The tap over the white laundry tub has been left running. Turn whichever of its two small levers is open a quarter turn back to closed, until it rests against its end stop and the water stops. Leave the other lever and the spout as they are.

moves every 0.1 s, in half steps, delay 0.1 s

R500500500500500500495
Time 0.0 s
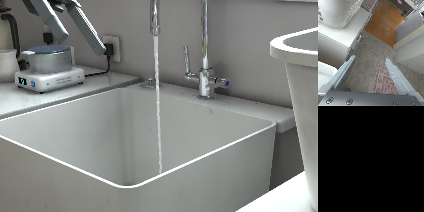C516 R473529450549561438451461422080e407464416

R505502511502496500500
R513506530504488500491
R522510555508478499500
R532516578512470499491
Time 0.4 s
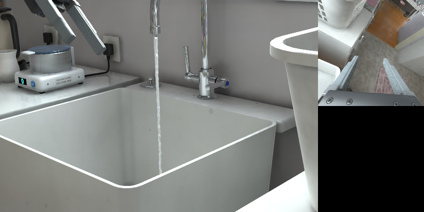C516 R474530452551562440453462420067e408464416

R536518592516464500500
R538520599516460502492e514500518
R538520599516460500500
R538520599516460500491
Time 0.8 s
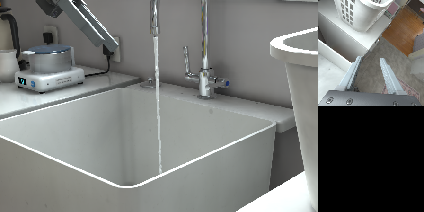C516 R481533470563567461475470408050e411464419

R538520599516460500500
R538520599516460500491
R536522598516460500500
R536522598518460500492
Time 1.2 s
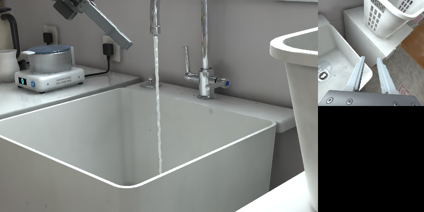C516 R487537487570569481496478403031e414464423

R536522596518460502500
R536522596516460502491
R536524596516460500500
R534522596516460500494
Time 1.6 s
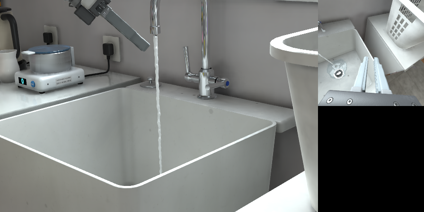C516 R495541507571570509524489403014e422467425

R534524598518460500500e578542500
R536524596516460500493e585550499
R534528594516460500500e584556501
R534528592516462500500e582560503
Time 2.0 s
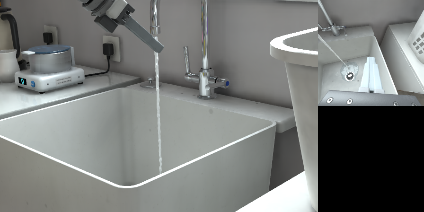C516 R502546525565568534547499412000e436474426

R534530592518462500500e582568505
R535530590518460500500e580574509
R535534588516460500500e577580510
R535536586516460500500e575586516
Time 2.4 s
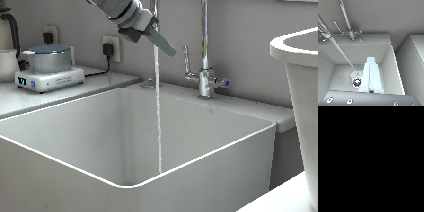C516 R508551543554563556568507427000e451486427

R532534574514466499500e565580515
R525528553512474499500
R515518530508484501500
R507510513
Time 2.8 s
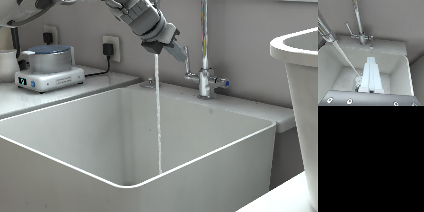C516 R513557555541558570581512443000e463500430

hold
hold
hold
R507520513498500500500
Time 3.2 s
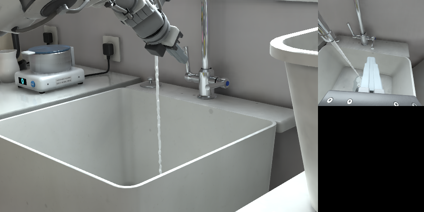C516 R514558556539557572582513444000e465503431

R513540528496500502500
R519564544494502503500
R523572549493502505500e528550561
R525580553493502505500e527558565
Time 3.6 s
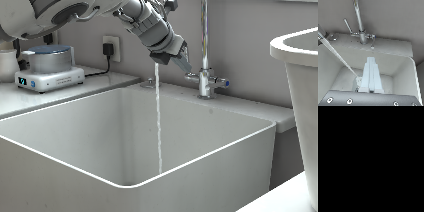C516 R516566562539560570582513444000e467506436

R527580551493502505500e523560565
R527576551491502505500e519558568
R527570547492502503500e515558566
R528560543494502503500
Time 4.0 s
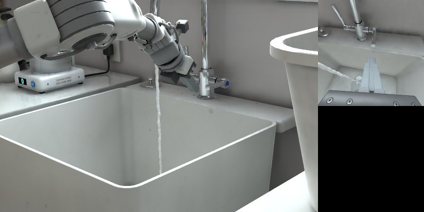C516 R522581572537565566581513442000e472518449

R528552539
R528534537
R527520533500500500500
R523502527
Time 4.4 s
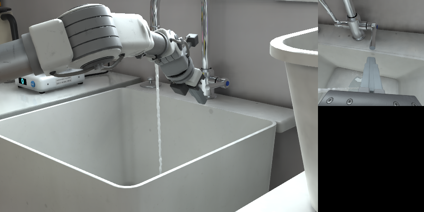C516 R527590579537567565580513441000e474527459

R520488520
R515468514502500498500
R509456511504500496500
R509444511505500494500
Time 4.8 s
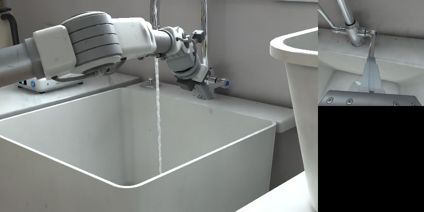C516 R530588583536567565580513442000e473531464

R516432516507502493500
R524434523509500493500
R529442527509500493500e496506522
R533454532509500493500
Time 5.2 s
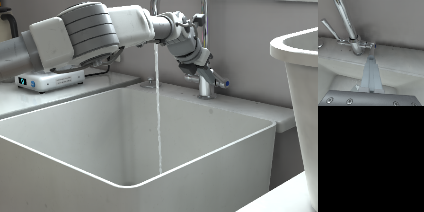C516 R533576586539563568581512442000e472527465

R535462534507502493500
R535470534507500493500
R533478534507500493500
R527486527507500493500
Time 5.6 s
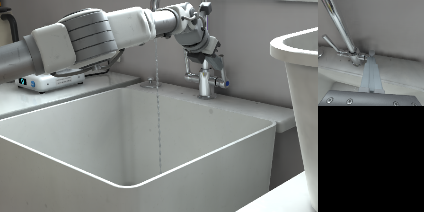C516 R539570591541559570581511443000e471530472

R522492522
R516496516504500496500
R511496511
R507498507
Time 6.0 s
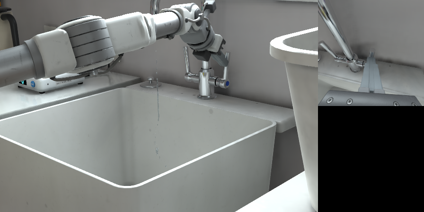C516 R542569595542556571581511443000e469533477

R507498507502502498500
hold
hold
hold
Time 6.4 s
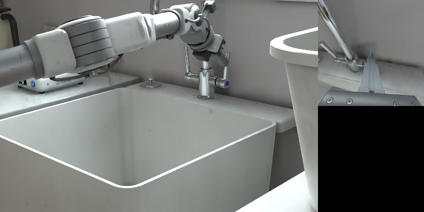C516 R542569595543556571581511443000e469534477

R497492490500500500500
R483486468498500502523
R467478436495500506500
R457472413493500507540e515434395
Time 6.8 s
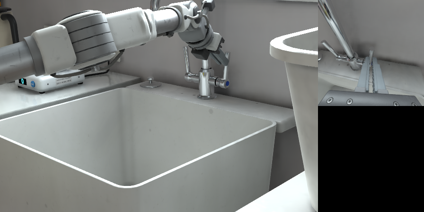C516 R540567591542557571581511443013e470531474

R456466401491500507500e510436390
R455464399491500509534
R458462399491500509500
R462462401491500509520
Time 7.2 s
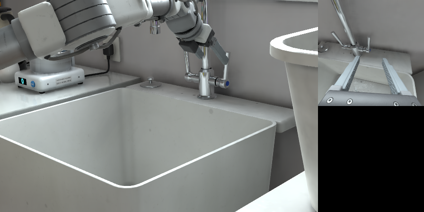C516 R532561573540562568580512442067e472519454

R470468420491500507500
R478476441493498507500
R487488468
hold
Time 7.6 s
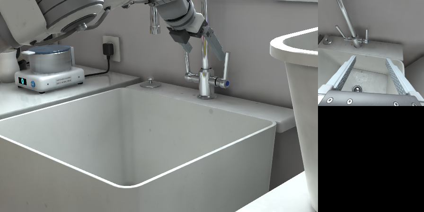C516 R526555559537567565580513441080e469510440

hold
R500500500
hold
hold
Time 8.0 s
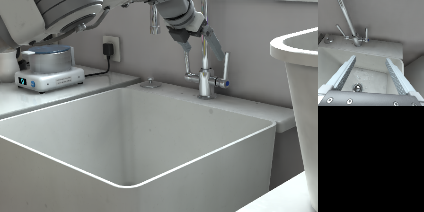C516 R526555558536567565580513442080e469509439

hold
hold
hold
hold
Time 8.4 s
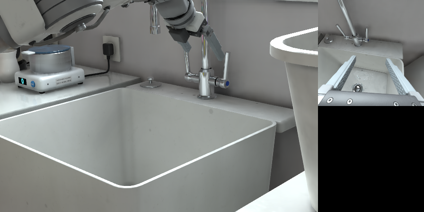C516 R526555558536567565580513442080e469509439

hold
hold
hold
hold
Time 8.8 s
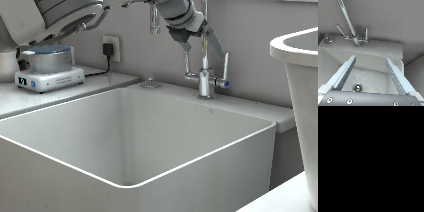C516 R526555558536567565580513442080e469509439

hold
hold
hold
hold
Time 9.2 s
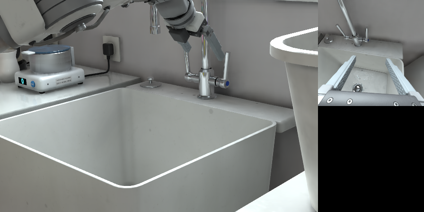C516 R526555558536567565580513442080e469509439

done
